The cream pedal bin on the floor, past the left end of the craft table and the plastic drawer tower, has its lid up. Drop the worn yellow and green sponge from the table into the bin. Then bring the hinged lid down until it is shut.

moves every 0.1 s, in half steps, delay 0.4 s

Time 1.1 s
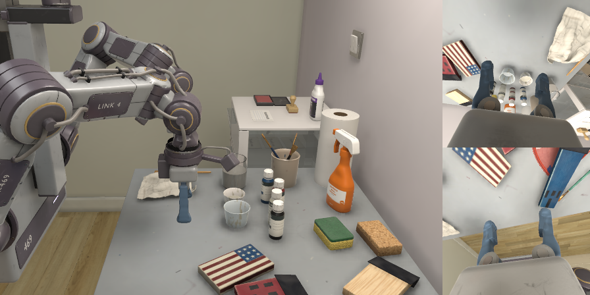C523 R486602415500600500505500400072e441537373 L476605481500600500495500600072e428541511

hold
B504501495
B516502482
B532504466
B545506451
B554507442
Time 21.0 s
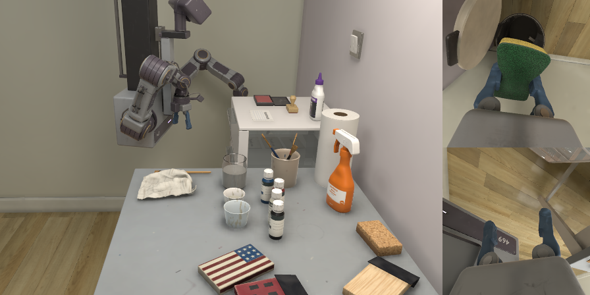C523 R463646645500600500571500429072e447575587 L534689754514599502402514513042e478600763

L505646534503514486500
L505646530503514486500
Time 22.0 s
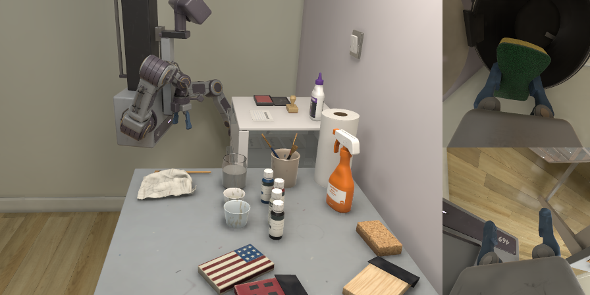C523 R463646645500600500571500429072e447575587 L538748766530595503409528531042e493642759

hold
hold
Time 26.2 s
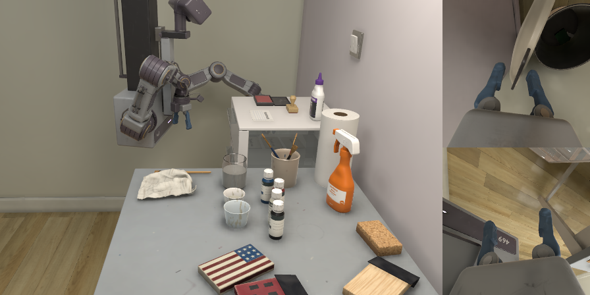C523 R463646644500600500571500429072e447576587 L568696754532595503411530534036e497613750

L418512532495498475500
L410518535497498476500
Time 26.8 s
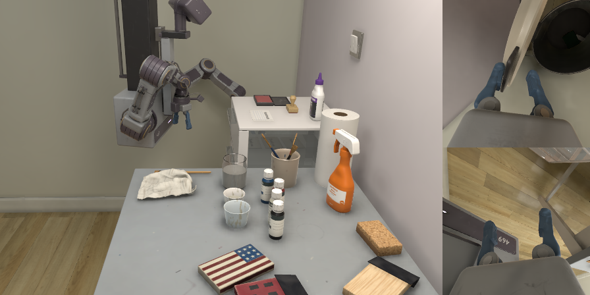C523 R463646644500600500571500429072e447576587 L553699761551586499418548531036e479613770

L407566531495494475500e496504503
L410572535497494476500e506532505
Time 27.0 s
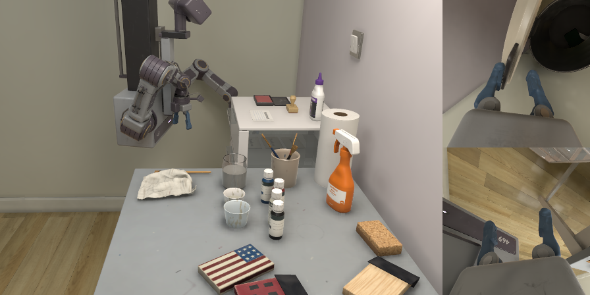C523 R463646645500600500571500429072e447576587 L547701763555583499421553530036e474615773

L417580538497494476500e494570517
L424584535498494474500
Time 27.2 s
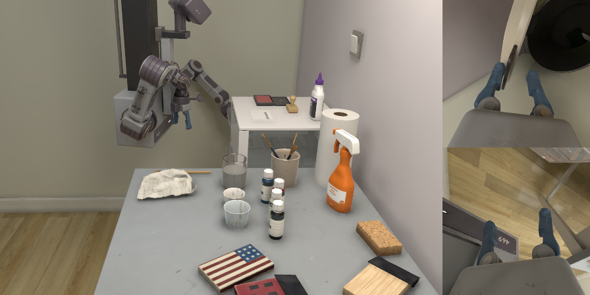C523 R463646645500600500571500429072e447576587 L540704765562578499425560529037e467616777

L429588533498492474500
L433590530499492472500
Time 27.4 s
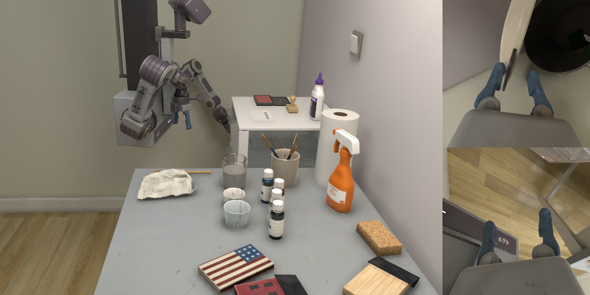C523 R463646645500600500571500429072e447575587 L532709767568574499429565527036e466615777

L441594528498492474500
L451592522498492474500
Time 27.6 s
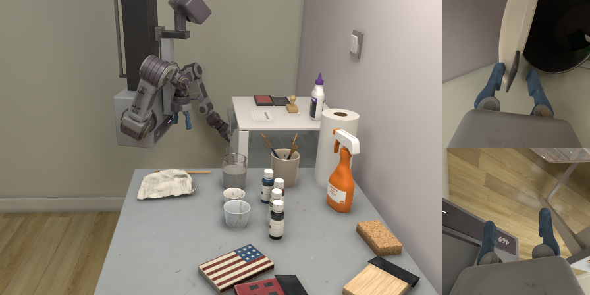C523 R463646644500600500571500429072e447576587 L526715770572569499433570525036e466619778

L460588517499494477500
L466582514498494479500
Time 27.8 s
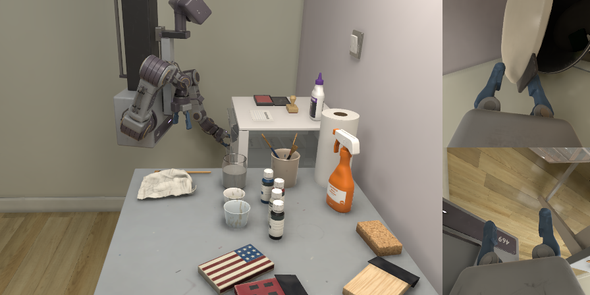C523 R463646645500600500571500429072e447576587 L521722772577564500438575523037e462628781

L475574510498496483500
L478568507497496485500
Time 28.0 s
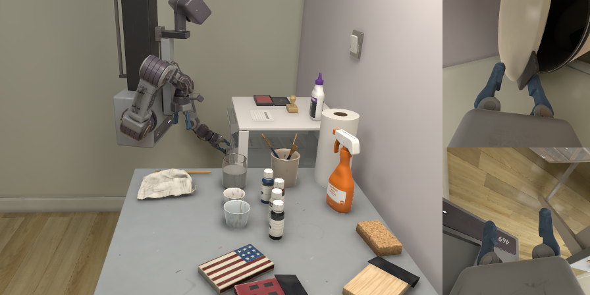C523 R463646645500600500571500429072e447576587 L516730774582558501443580521036e455640782

L487560504497498487500
L489554503497498489500
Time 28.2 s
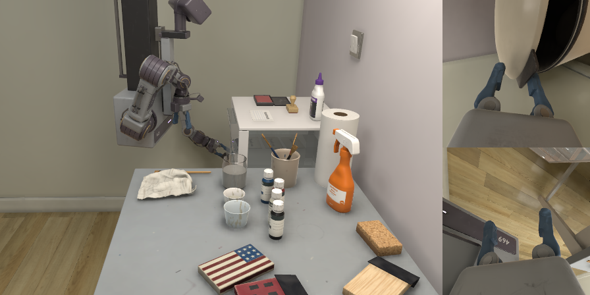C523 R463646644500600500571500429072e447575587 L513737776585552502448583520037e448651781

L492546503497500492500
L492540503497500494500
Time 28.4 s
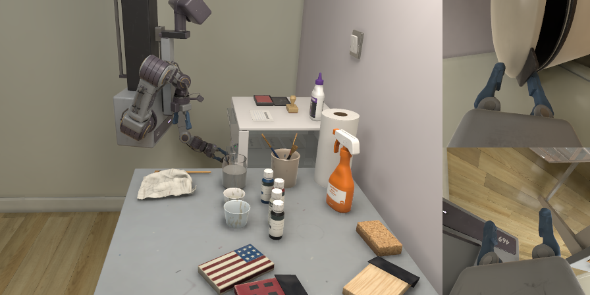C523 R463646644500600500571500429072e447575587 L511743776588548502452586518037e443660778

L481530506
L469518511499500497508
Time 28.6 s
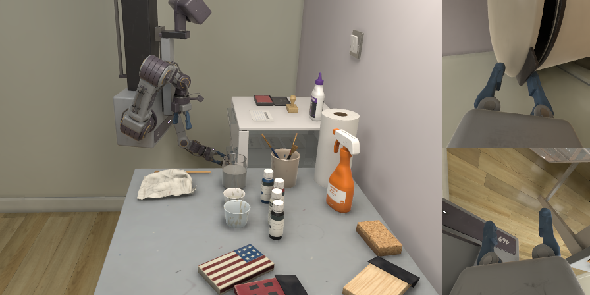C523 R463646644500600500571500429072e447575587 L510748777590544503456588517037e440670772

L455492517501500503500
L451462520504500509527
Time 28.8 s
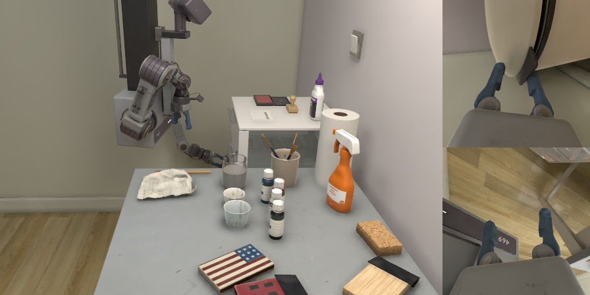C523 R463646644500600500571500429072e447575587 L509751777590542502458589516037e439672771

L453426521507500517500
L459402519509500522522
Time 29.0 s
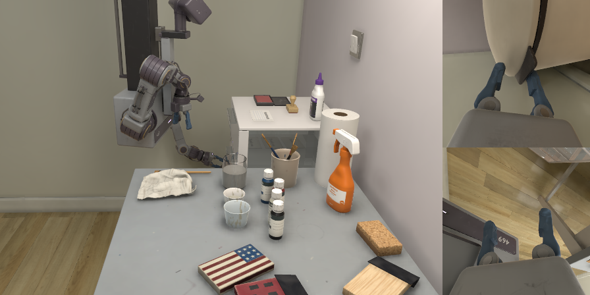C523 R464646644500600500571500429072e447575587 L508753777591541502459590516036e439676768

L467404512509500522500
L475422505506500519500
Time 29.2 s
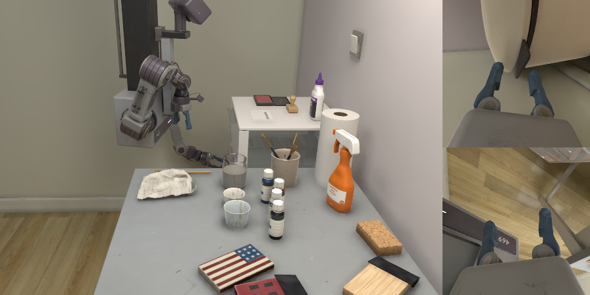C523 R463646644500600500571500429072e447575587 L505753779591542502458590516046e437676767

L485452499503500513500
hold
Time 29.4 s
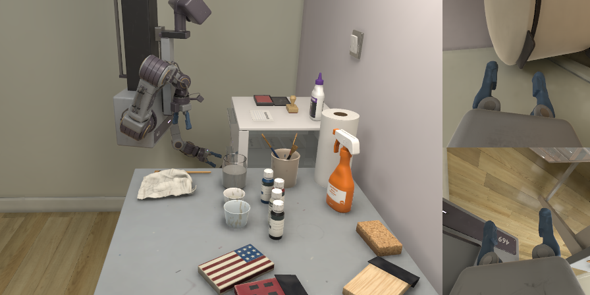C523 R463646644500600500571500429072e447576587 L501747781589546503454587518063e436669772

L498490499501500503500
hold
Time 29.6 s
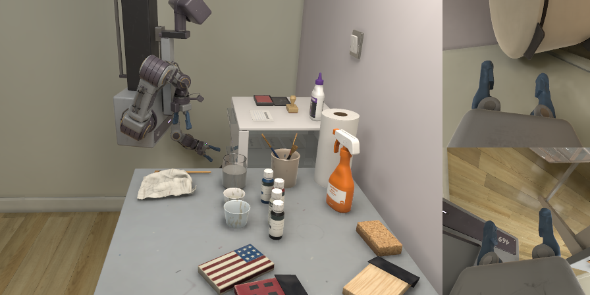C523 R463646645500600500571500429072e447576587 L498739782586552504449583520072e439657779

hold
hold
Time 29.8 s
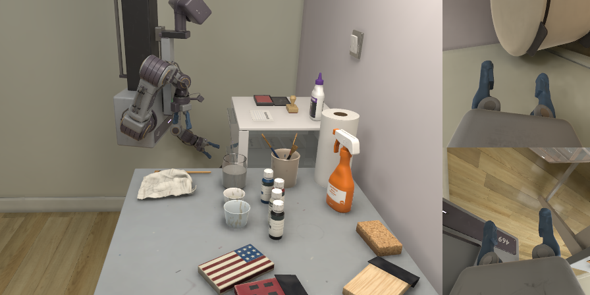C523 R463646645500600500571500429072e447576587 L497735782584555505446581521072e443649782

hold
hold
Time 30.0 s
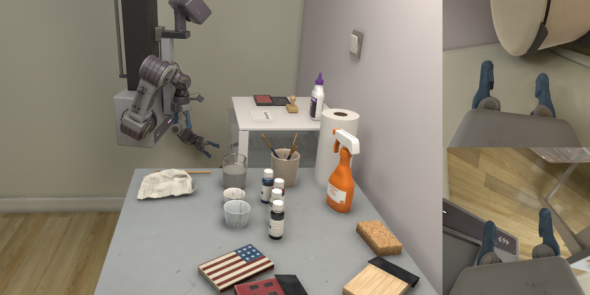C523 R463646644500600500571500429072e447576587 L496735782583555505445581521072e444648782

hold
hold
